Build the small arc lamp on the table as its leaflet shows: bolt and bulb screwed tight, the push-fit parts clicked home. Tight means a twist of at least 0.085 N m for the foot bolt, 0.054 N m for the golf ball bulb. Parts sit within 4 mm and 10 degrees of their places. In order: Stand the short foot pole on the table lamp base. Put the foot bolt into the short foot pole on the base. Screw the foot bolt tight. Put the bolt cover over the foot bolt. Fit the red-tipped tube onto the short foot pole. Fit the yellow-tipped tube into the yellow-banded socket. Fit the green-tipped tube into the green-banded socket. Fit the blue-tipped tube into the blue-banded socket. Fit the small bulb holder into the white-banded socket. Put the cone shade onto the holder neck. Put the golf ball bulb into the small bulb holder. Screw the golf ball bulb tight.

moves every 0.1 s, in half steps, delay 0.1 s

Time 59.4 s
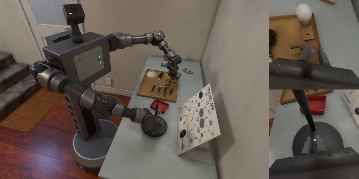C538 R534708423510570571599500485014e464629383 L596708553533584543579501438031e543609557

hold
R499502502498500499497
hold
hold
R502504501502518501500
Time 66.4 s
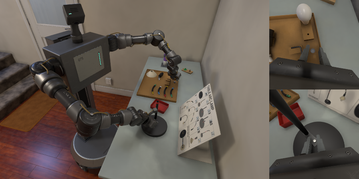C538 R536708423554571545565500424018e448635361 L596708552533584543579501438031e543610557

R493506501499408502500
R495506497500422500500
R496504498500434500496e559508631
R499502502497458501500
hold
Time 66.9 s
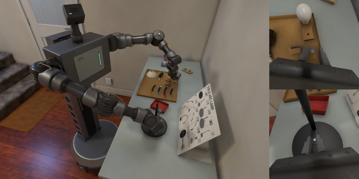C538 R534708423509570571599500487018e464630384 L596708553533584543579501438031e543610557

R499502502498496499497
hold
R500502500500500500497
hold
hold
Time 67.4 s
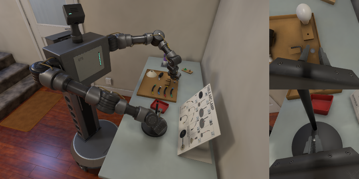C538 R534708423503571571600500496009e466631390 L596708552533584543579501438031e543609557

R500502500500506500500
R502506501500526500500
R504506502499550502500
R504504500499566502500e442508383
R505504498499578502500
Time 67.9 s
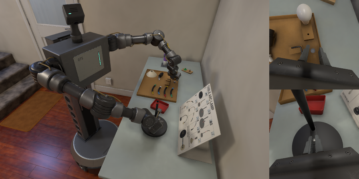C538 R534708423519571568596500474009e462628380 L596707552533584543579501438031e543609557

R505504498499590502500
R506504497500602500500
R506504494500606500500
R506504494502610501500e478564511
R504504493502610501500e502566547
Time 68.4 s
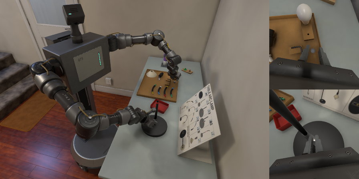C538 R535708422562571532547499412009e446639360 L596708553533584543579501438031e543610558

R504504493502608501500e521568577
R503504495501604498500e529572604
R503502495501574498500
R502502496503536499508
hold
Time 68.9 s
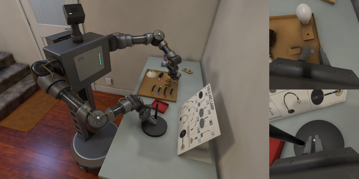C538 R535708421567571478470499405009e450655378 L596708553533584543579501438031e543609557

hold
hold
hold
hold
hold
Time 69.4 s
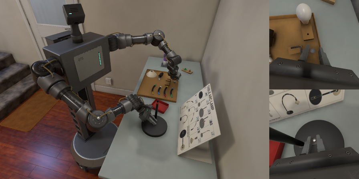C538 R535708420567571478469500405017e450656379 L596708552533584543579501438031e543609557

R501502503500458500500
R502504505499416502500e482428402
R499504502499390502500
R496504503502386501500
R495504504502386501500
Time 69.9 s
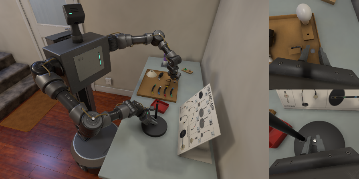C538 R536708422568571515522500402017e447645366 L596708552533584543579501438031e543609557

R493504505500386500500
R493504505500392500500
R494506503500398500500
R493506501499410502500
R494506499499424502500
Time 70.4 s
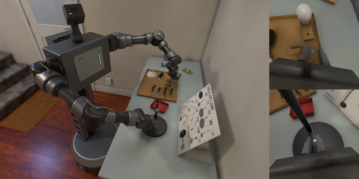C538 R535708423535571562587500451017e454632367 L596708553533584543579501438031e543609557

R496506498499434502496e562502635
R499502502498456499500
R499502502496478500500
R499502502497496501497
hold
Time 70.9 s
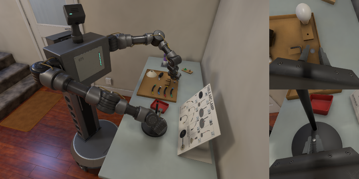C538 R534708423503571571600500496010e466631389 L596708552533584543579501438031e543610557

R500502500500500500497
hold
hold
R500502500500504500500
R502506501500524500500e486490454
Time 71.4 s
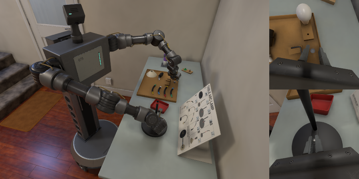C538 R534708423503571570600500496009e466631390 L596708552533584543579501438031e543610557

R503506499500546500500
R504506500499560502500
R505506498499572502500
R505504498499586502500
R506504497500598500500
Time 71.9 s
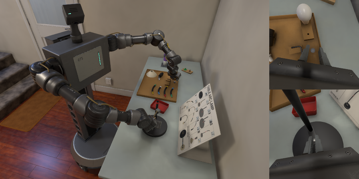C538 R534708423529571564591500459009e456631370 L596707552533584543579501438031e543610557

R507504495500606500500
R506504494500608500500
R506504494502610501500e498562538
R504504493502608501500e518564568
R504504493503602499500e526570595
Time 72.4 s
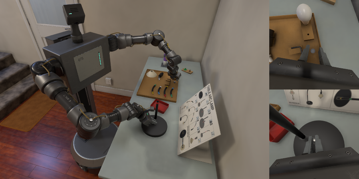C538 R535708422568571517525499403009e446645363 L596708553533584543579501438031e543609558

R501504494501580498500e522560591
R502502496501544498500
R501502498500514500508
hold
hold
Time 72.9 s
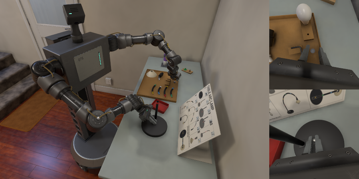C538 R535708421567571479471499404009e450656379 L596708552533584543579501438031e543609557

hold
R502502501502478501500
R503504504502438501500
R502504505502404501500
R497504505500390500500
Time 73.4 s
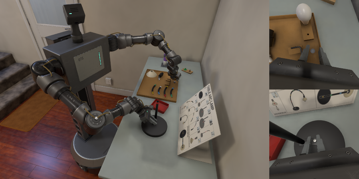C538 R536708421570571497495500400017e449651373 L596708553533584543579501438031e543609557

R494504506500388500500
R492504507500386500500
R493504505499388502500
R492506502499396502500
R491506500499404502500
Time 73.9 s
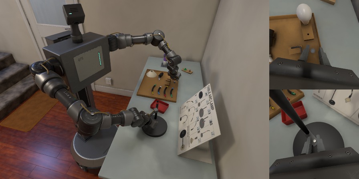C538 R535708423544571555578500437017e449636362 L596708553533584543579501438031e543609557

R491506500500418500500
R493506496500430500500e568492631
R496504498499444502496e551510622
R498502499496468500500
R499502502496488500500
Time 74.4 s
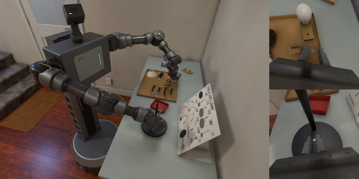C538 R534708423504570571600500494017e465630387 L596708553533584543579501438031e543609557

R499502502498498499496
hold
R499502502500500500497
hold
hold
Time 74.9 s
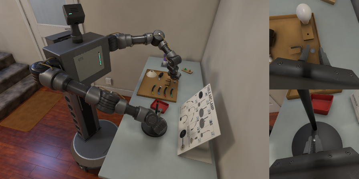C538 R534708423503571571600500496009e466631390 L596708552533584543579501438031e543609557

R502504501499512502500
R502506501499532502500
R504506502500552500500
R504504500500562500500e443510390
R505506498499574502500
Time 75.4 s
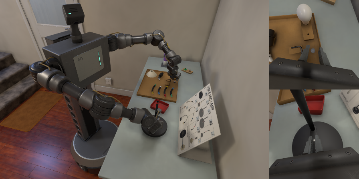C538 R534708423516571569597500477009e462628378 L596707552533584543579500438031e543609557

R505504498499588502500
R506504497500602500500
R507504495500608500500
R506504494502610501500
R506504494502610501500
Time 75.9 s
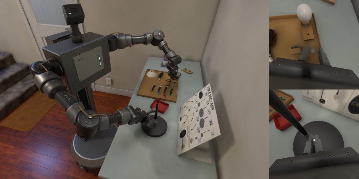C538 R535708422562571532547499411009e447638361 L596707552533584543579501438031e543609557

R504504493503606499500
R503504495503600499500
R502502496503572499500
R501502498501534498508
hold
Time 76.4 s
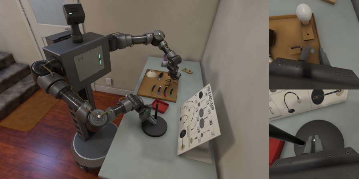C538 R535708421567571479472499404009e451652377 L596708553533584543579501438031e543609557

hold
hold
hold
hold
hold
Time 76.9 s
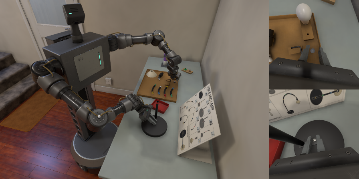C538 R535708420568571479471499404017e451653378 L596708552533584543579501438031e543609557

R504504502501458503500e491462448
R503504504501416503500
R499504502502390501500
R495504504502388501500
R493504505500386500500
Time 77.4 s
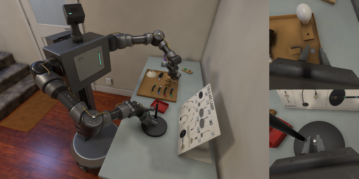C538 R536708421569571510514500401017e448643365 L596708553533584543579501438031e543609557

R494504508500388500500
R494504506500392500500
R492506502500396500500
R491506500500408500500
R492506498499422502500
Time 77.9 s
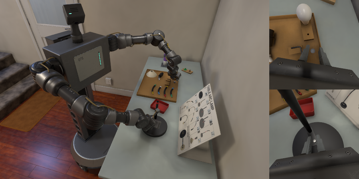C538 R535708423529570565591500460017e454631367 L596708553533584543579501438031e543609557

R495504497497438501496e556508629
R498502499497458501500e534514590
R499502502497480501496
R499502502
R500502500498500499497
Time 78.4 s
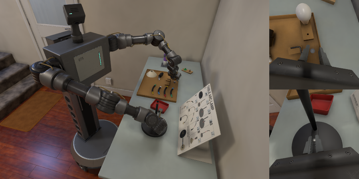C538 R534708423502571571600500496010e466631389 L596708552533584543579501438031e543610557

hold
R502502501500506500500
R502506501500530500500e482488441
R504506502500554500500
R504506500499570502500
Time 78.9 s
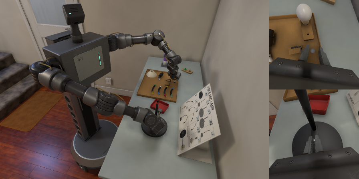C538 R534708423512571570599500484009e464629385 L596707552533584543579501438031e543609557

R506506501499582502500 L502502501
R507504499499594502500
R506504497500602500500
R507504495500608500500 L503502499
R506504494502612501500
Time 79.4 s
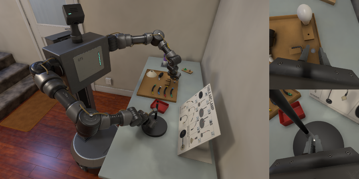C538 R535708422556572541560499420009e448636361 L596707553533584543579501438031e543610558

R504504493503610499500
R504504493501608498500
R503504495501600498500
R503504495503568499500
R504504497503530499508 L501500498
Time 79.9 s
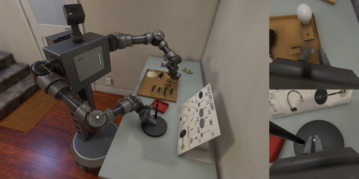C538 R535708421569571486481499402009e450651375 L596708553533584543579501438031e543609558

R503504499
hold
hold
R502504501500494500500
R501504503499462502500
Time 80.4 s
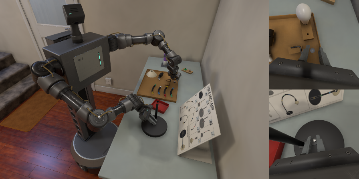C538 R535708420567571477468500405017e451654380 L596708552533584543579501438031e543609557

R503504504501422503500 L500500500
R500504504501396503500
R495504504502386501500
R493504505500386500500
R493504505500386500500
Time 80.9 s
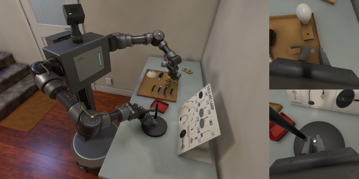C538 R536708422565571527538500408017e448640363 L596708552533584543579501438031e543610557

R493504505500388500500
R492506502500394500500
R491506500499406502500
R492506498499422502500
R495506497497434501496e559506631
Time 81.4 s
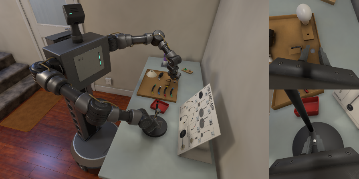C538 R534708423525570566593500464017e458629372 L596708553533584543579501438031e543609557

R498502499498456499500
R501502503
R501502503498494499497
R499502502
R500502500500500500497
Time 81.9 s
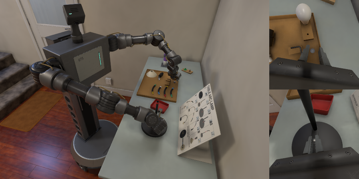C538 R534708423503571571600500496010e466631390 L596708552533584543579501438031e543610557

hold
hold
R502502501499504502500
R502506501499526502500
R504506502500552500500
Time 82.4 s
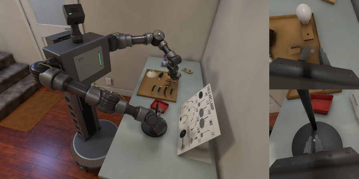C538 R534708423504571571600501494009e466631390 L596708552533584543579501438031e543610557

R504506500498570499500
R505506498499582502500
R505504498499592502500 L502504501
R506504497499604502500 L504504502
R506504494500608500500 L502502501
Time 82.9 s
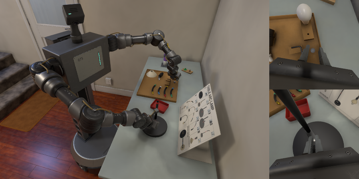C538 R535708422547571552575499434009e451632364 L596707552533584543579501438031e543610557

R506504494502610501500
R504504493502612501500e509562548
R504504493502608501500e525568581
R501504494501602498500e528576605
R502504496501570498500
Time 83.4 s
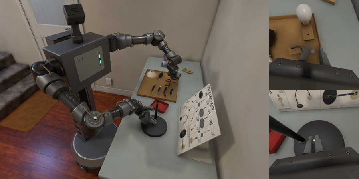C538 R535708421570571493491499400009e449647368 L596708553533584543579501438031e543610558

R501504498501532498508
R503502499502508501500
hold
R502502501
hold
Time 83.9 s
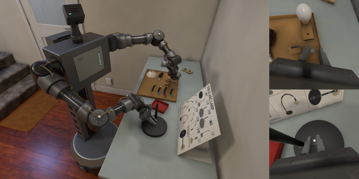C538 R535708420566571477468499405017e451654380 L596708552533584543579501438031e543610557

hold
hold
R501504503500458500500
R500504504502416501500e477426397
R497504501502388501500
R494504503502384501500
